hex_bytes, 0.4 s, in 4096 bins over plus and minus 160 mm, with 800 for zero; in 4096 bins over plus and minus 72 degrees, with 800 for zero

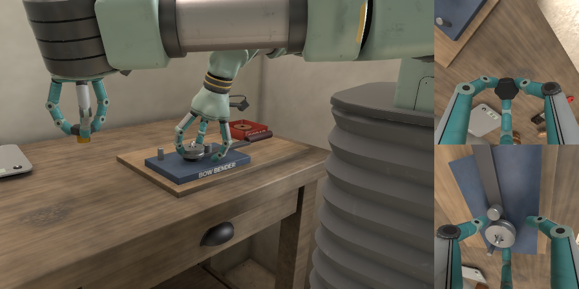R -35 268 773, -24 96 12, 2 13 -99, 74, tips 0 -45 146, 38 22 146, -39 23 147. L -246 184 628, 0 100 0, 47 0 -88, 32, tips 0 23 145, 20 -12 145, -21 -12 146. Base. Camera 331, 1 32 95, 100 -3 0

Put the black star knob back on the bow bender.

7C07635FD7D884B8007BE8008008008008008008008008008677EE7FF800800800E188008007F4800800800800800800800800800
